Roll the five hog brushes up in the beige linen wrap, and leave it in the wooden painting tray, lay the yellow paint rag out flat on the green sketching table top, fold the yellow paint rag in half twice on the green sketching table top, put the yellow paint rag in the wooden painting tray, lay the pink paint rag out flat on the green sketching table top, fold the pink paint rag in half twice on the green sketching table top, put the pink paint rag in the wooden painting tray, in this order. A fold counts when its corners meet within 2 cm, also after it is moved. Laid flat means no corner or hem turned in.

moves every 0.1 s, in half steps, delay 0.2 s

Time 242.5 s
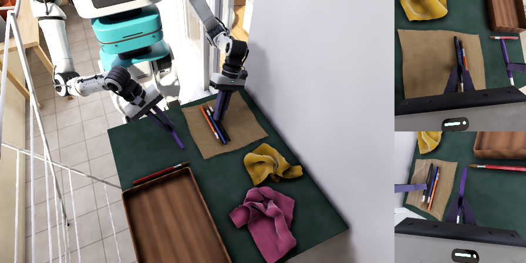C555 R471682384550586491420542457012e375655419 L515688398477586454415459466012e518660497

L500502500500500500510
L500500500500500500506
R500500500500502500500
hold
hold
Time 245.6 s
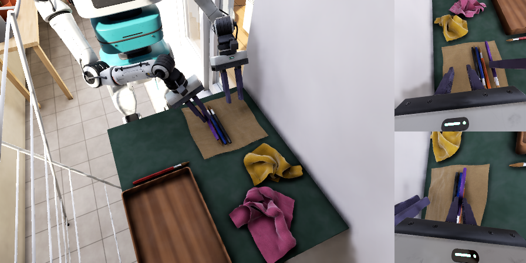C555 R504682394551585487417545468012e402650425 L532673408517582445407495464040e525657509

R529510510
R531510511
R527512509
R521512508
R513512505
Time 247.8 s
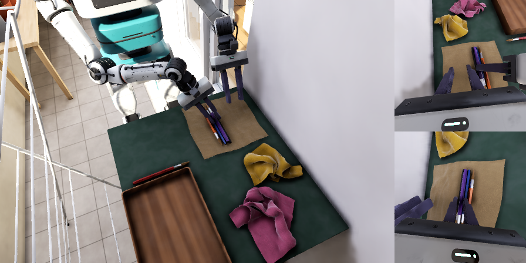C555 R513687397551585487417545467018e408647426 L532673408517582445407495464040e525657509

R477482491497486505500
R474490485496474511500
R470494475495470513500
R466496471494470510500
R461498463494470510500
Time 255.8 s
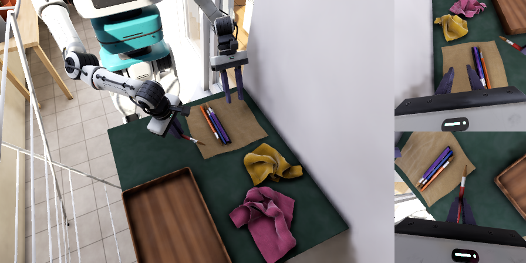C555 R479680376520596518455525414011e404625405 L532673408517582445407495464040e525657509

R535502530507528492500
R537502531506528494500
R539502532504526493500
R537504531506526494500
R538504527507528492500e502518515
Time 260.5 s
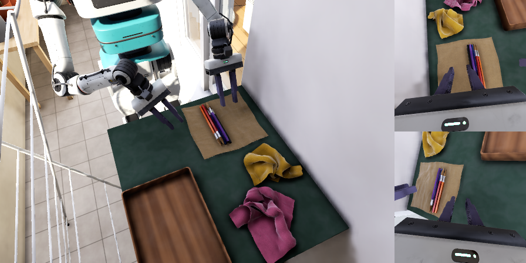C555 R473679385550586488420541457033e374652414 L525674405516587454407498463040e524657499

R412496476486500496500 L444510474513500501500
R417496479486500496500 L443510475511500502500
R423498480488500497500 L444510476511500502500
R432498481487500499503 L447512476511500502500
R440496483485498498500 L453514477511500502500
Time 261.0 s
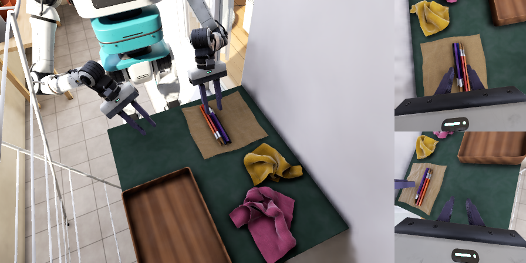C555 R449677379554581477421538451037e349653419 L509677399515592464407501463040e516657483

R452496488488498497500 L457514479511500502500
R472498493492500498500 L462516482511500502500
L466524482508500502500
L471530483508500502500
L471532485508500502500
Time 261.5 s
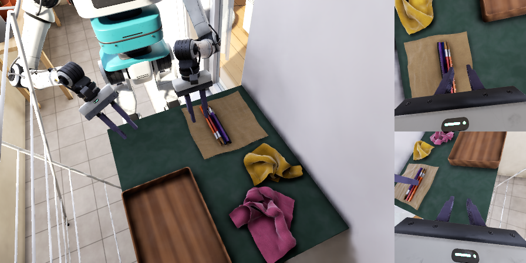C555 R435677375555577469423534447040e332650425 L498680393515595473407504463040e508655472

L475530487508500502500
L481526489508500502500
L490514494
L497504498
hold
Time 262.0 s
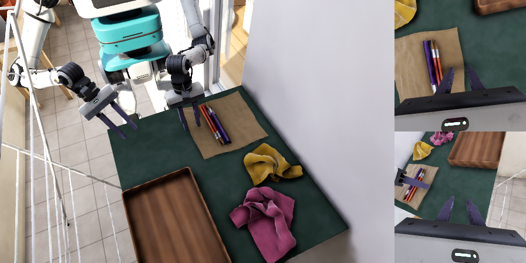C555 R434677375555577468422534447040e332650425 L490688389513597481407505463040e502653467

hold
hold
L501506498
L502512497
L502516497
L500516496
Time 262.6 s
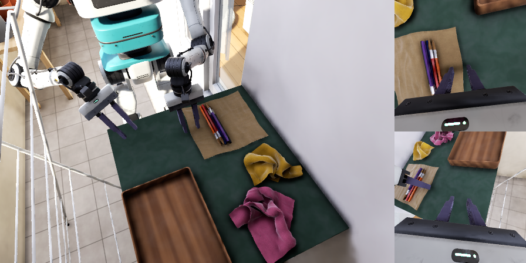C555 R435677375555577468422534447040e332650425 L489690388512598482407505463040e501653467

L500516496
L500512496
L502506497
hold
hold
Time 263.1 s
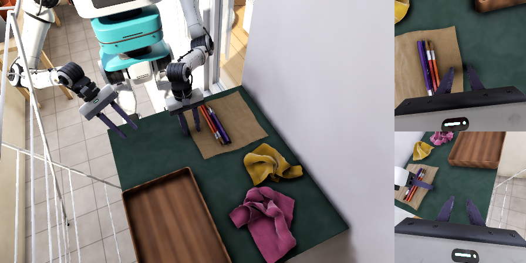C555 R435677375555577468422534447040e332650425 L490694387512598482407505463040e501654467

L502500501500500500496
hold
L502500501500500500494
L504500500
L504500500
L503500502500500500494
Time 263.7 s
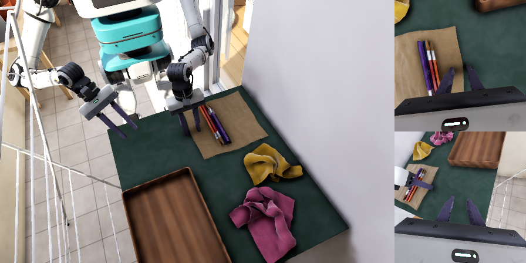C555 R435677375555577468423534447040e332650425 L490694387512598482407505463034e501654467

L505500503
L505500503500500500494
L503500502
L503500502500500500494
L504500500
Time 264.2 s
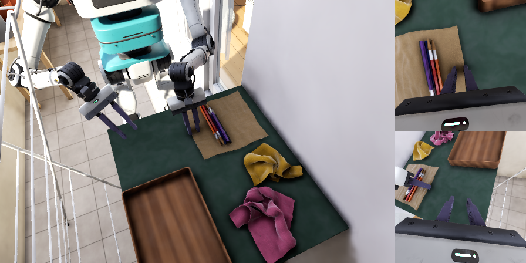C555 R435677375555577468422534447040e332650425 L491694388512598482407505463022e502654468

L506500501500500500495
L506500501
L505500503500500500496
L505500503
L505502503501500498497
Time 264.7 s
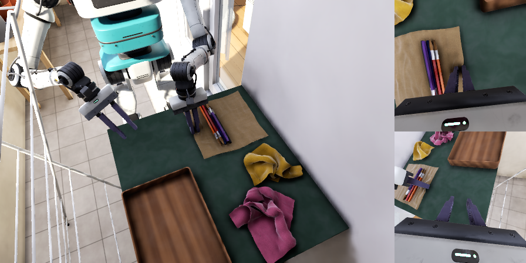C555 R435677375555577468422534447040e332650425 L493694388512598482407505463005e503654469

hold
L502502501
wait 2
L503502499502500501504
hold
L500502500
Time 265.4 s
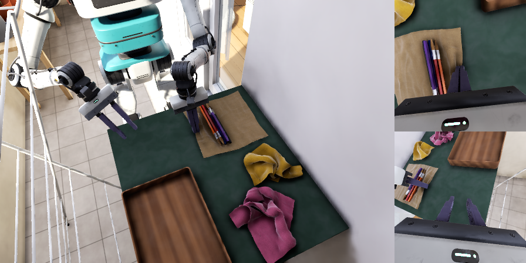C555 R435677375555577468422534447040e332650425 L493694389513598482407505463002e503654469

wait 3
L498498499
L495494497
L491488495
L491488495
L490488497
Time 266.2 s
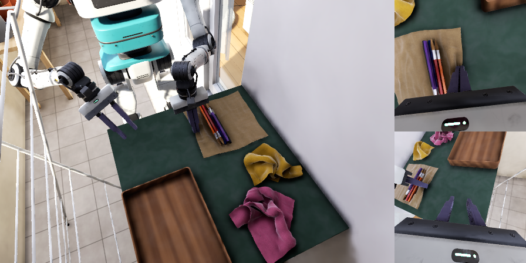C555 R435677375555577468422534447040e332650425 L493693389512598483407505463002e503654468

L489492496
L485494494
L484496493
L480496490
L477498491
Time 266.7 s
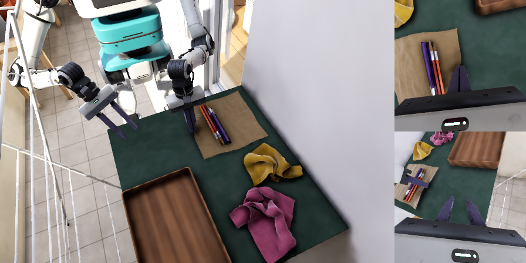C555 R435677375555577468422534447040e332650425 L490691387512598483407505463002e501653466

L479500492
L484500493
L489498496
hold
hold
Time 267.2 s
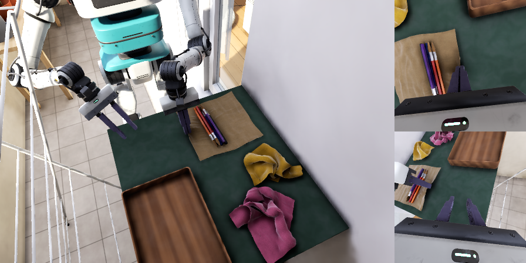C555 R435677375555577468422534447040e332650425 L485690385512598483407505463002e498652463

hold
hold
L490502497497500501500
L482500492
L474500489497500501500
L470500487
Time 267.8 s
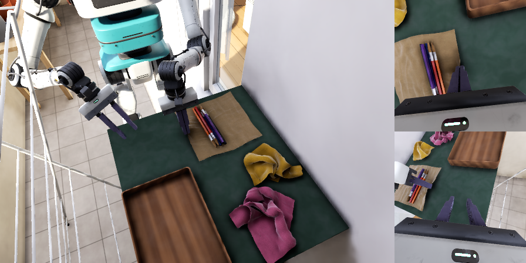C555 R435677375555577468422534447040e332650425 L484690385512598483407505463002e497652463

L468500488498500503500
L467498485
L467500485496500502500
L468500488
L471500490496502502500
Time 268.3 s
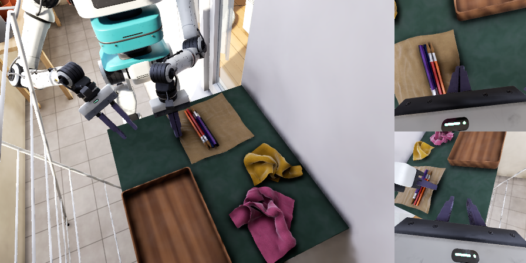C555 R435677375555577468422534447040e332650425 L476690381511598481407503463002e492651460

L477498488
L482500492
L487498495498500503500
L497494498496500507500e510502503
L502488501495500509500
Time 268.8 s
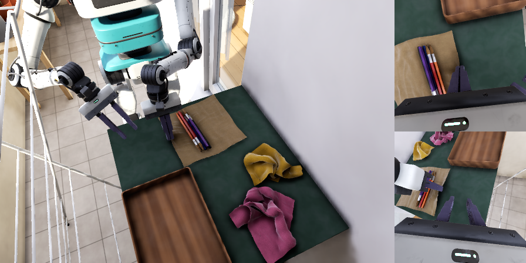C555 R435677375555577468422534447040e332650425 L469690378509597478407501464002e488650459

L503482502496500511500
L502478504497500512500
L505478503496500511500
L505482503497500510500
L503490502499500506500
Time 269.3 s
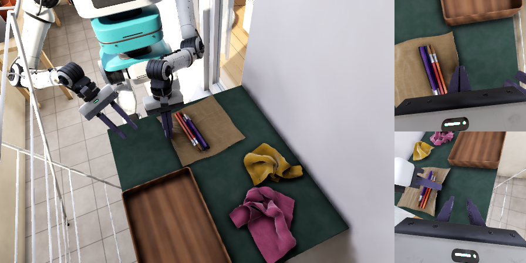C555 R435677375555577468423534447040e332650425 L468687378502597475407492464002e491651460

hold
hold
hold
L507492504496496507500
L515484509495494513500
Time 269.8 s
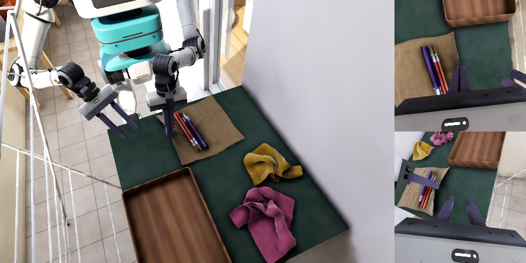C555 R435677375555577468422534447040e332650425 L469684379496596473408486464002e492652462

L525484513494494515500
L527484514494494515500
L525484513494492515500
L525486513493492516500
L527490514493492516500
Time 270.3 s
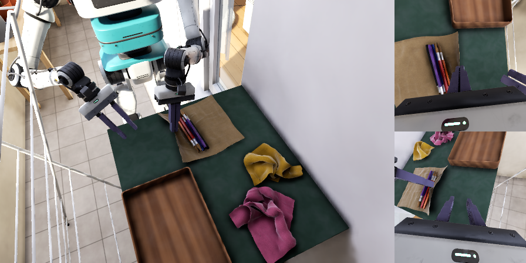C555 R435677375556577468423534447040e332650425 L474680381488594467412475461002e496655466

L527492514493494516500
L527494514493496516500
L527498514493498516500
L526502515493498516500
L525502513491498515500
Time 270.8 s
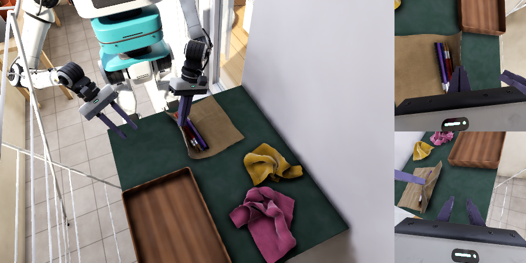C555 R435677375556577468423534447040e332650425 L480677384477589460419460458002e499660475

L525504513492498514500
L525506513492498514500
L522508513494500515500
L522510513495500513500
L522514511493500512500
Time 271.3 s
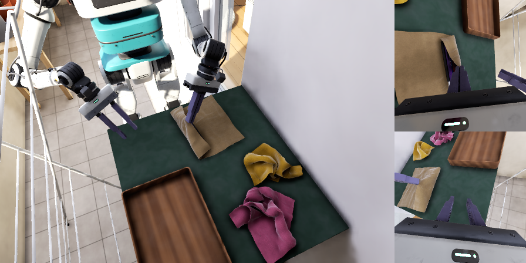C555 R435677375555577468423534447040e332650425 L488678389464580453427444461002e502663484

L518518508493500512500
L515520509493500512500
L514520508494500510500
L510520506494500510500
L510520503495498509500
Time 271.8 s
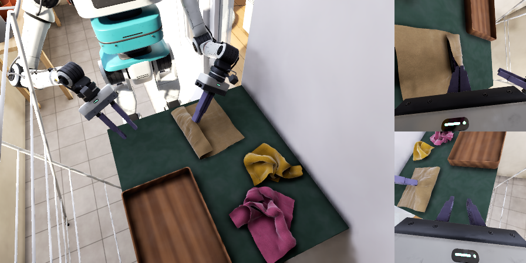C555 R435677375555577468423534447040e332650425 L493682392454572448435433465002e502666491

L505518503496498507500
L503514502496500507500
L502510501
hold
hold
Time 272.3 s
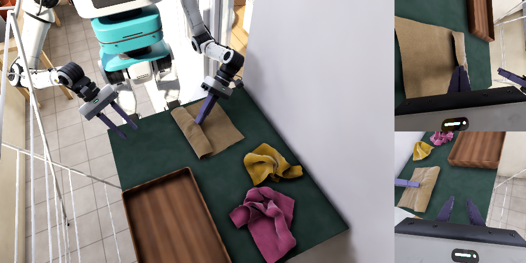C555 R435677375555577468423534447040e332650425 L495687393449565444441426468002e501667495

hold
L500506500
L502512501
L503514502
L503510502
hold
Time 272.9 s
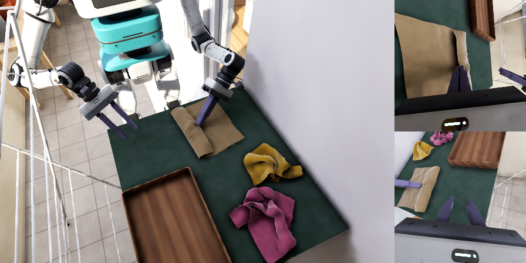C555 R435677375555577468422534447040e332650425 L496689393448565444441426468002e501668496

L500502500500500500512
hold
hold
hold
hold
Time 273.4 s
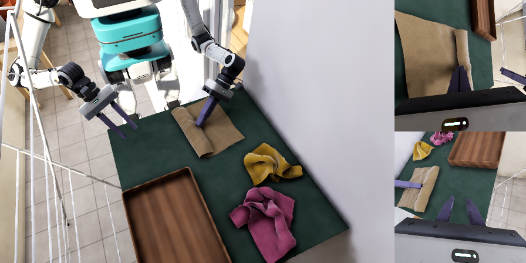C555 R435677375555577468422534447040e332650425 L496690393448565444441426468002e501668496

hold
hold
hold
L506494506500500500504
L512490512500500500508
L512488512
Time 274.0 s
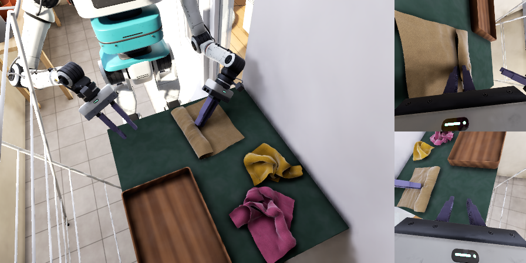C555 R435677375555577468422534447040e332650425 L496690393448565444441426468018e501668496

L508486510503500499510
L502484504506500490500
L499484497512500477509
L492482493513500470500
L487478490513498470510
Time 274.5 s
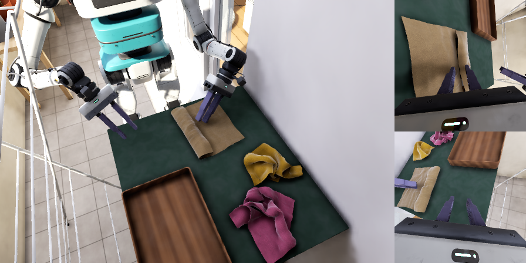C555 R435677375555577468422534447040e332650425 L498686395452570446437430466040e503667497

L484476488515498471500
L482476487514500473509
L486480489512500472500
L491486492512498472500
L495492497507498484500
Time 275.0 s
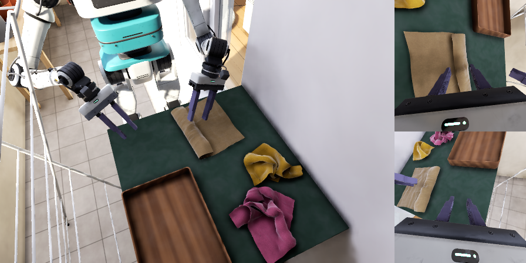C555 R435677375555577468422534447040e332650425 L495681393472585455422453458060e506663487

L498496499
hold
hold
L495506497510502492503
L488512493516502484504
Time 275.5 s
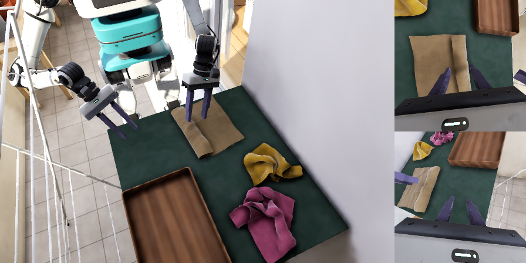C555 R435677375555577468423534447040e332650425 L494679392484590460418466455060e506660481

L483512490518502481500
L483514490518500481506
L483514490517500480500
L483514490517502480500
L488512493517502482500
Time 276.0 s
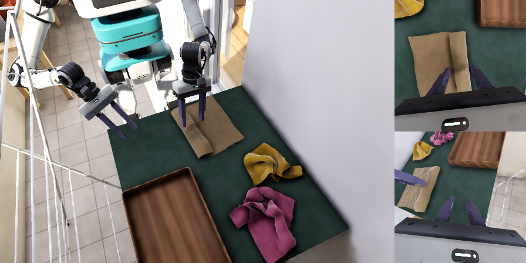C555 R435677375555577468422534447040e332650425 L490682390498597474413486452066e504656471

L492512498516500484500
L496514500509500489500
L498516499503500495503
L498518499
L498518499
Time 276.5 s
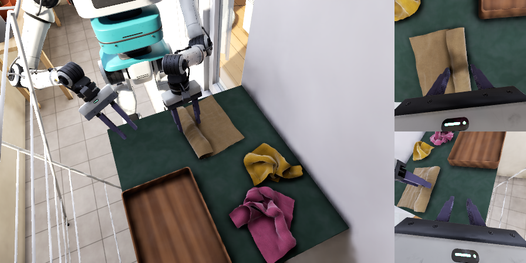C555 R435677375555577468422534447040e332650425 L487686388512598487412505452066e499651463

L498518499
L500520500
L499520502
L500516500
L498512499
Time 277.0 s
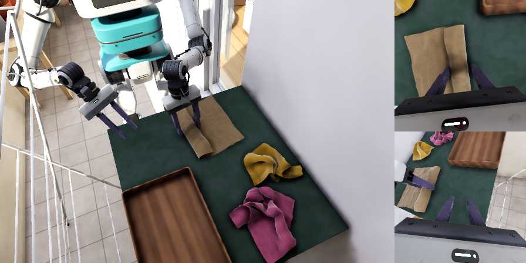C555 R435677375555577468422534447040e332650425 L487691388512598487412505452069e498652464

L500512500
hold
L500502500
hold
hold
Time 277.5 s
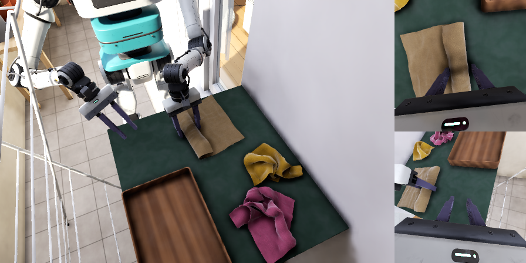C555 R435677375555577468422534447040e332650425 L487694388512598487412505452069e498653465

L500500500500500500496
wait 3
L500500500500500500497
hold
L500500500500500500496
hold
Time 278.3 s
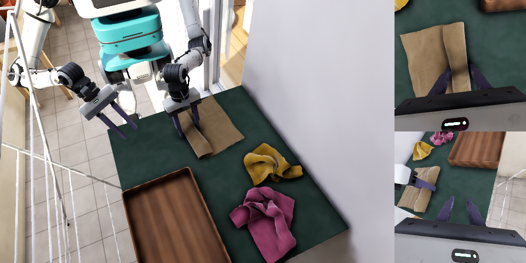C555 R435677375555577468422534447040e332650425 L487694388512598487412505452062e498653465

hold
hold
L500500500500500500496
hold
L500500500500500500497
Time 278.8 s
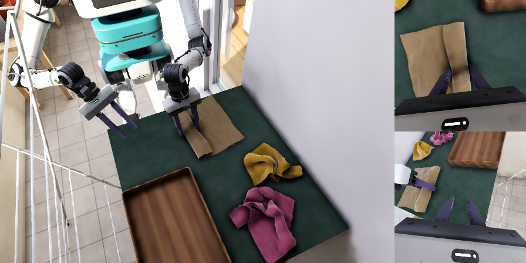C555 R435677375555577468422534447040e332650425 L487694388512598487412505452054e498653465

hold
hold
hold
L500500500500500500496
hold
L500500500500500500497
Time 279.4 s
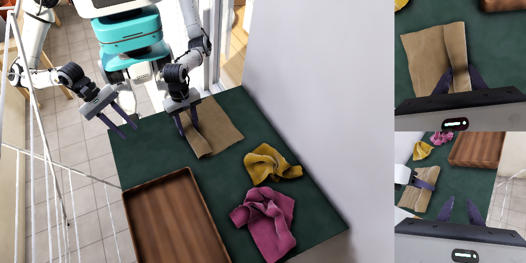C555 R435677375555577468422534447040e332650425 L487694388512598487412505452051e498653465

hold
L500500500500500500496
hold
hold
hold
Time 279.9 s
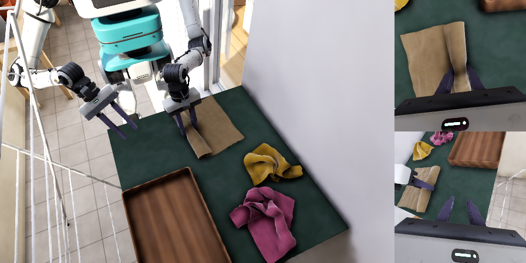C555 R435677375555577468422534447040e332650425 L487694388512598487412505452041e498653465

L500500500500500500496
hold
hold
hold
L500502500500500500496
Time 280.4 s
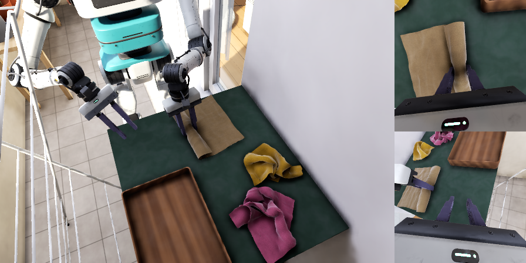C555 R435677375555577468422534447040e332650425 L487694388512598487412505452039e498653465

hold
hold
hold
L500502500502500501518
hold
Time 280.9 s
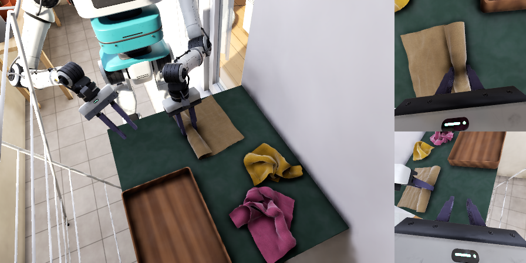C555 R435677375555577468422534447040e332650425 L487693388512598486412505452039e498653465

hold
hold
hold
hold
hold
